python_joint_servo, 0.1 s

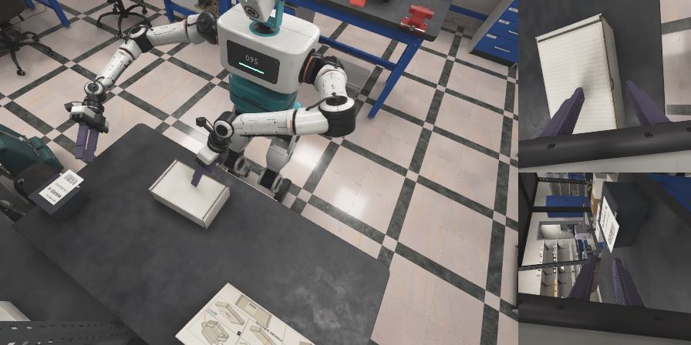R joints 49 66 -58 79 -33 23 23, 668 -360 111, 81 51 -28, -32 -1 -95, 30. L joints 111 23 -116 105 -92 51 -9, 500 13 77, 30 -26 -92, -95 -2 -31, 75. Torso joints 346. Base. Camera 809 375 847, -48 -22 -85, -50 86 6
right.servo_j([0.859, 1.158, -1.020, 1.371, -0.572, 0.409, 0.399])
right.gripper.move(0.030)
left.servo_j([1.930, 0.409, -2.018, 1.828, -1.602, 0.882, -0.151])
left.gripper.move(0.075)
torso.move(0.346)
base.move(0.000, 0.000, 0.000)

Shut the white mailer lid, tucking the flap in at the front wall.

right.servo_j([0.837, 1.147, -0.989, 1.361, -0.571, 0.408, 0.406])
left.servo_j([1.942, 0.494, -1.945, 1.777, -1.448, 0.910, -0.311])
left.gripper.move(0.035)
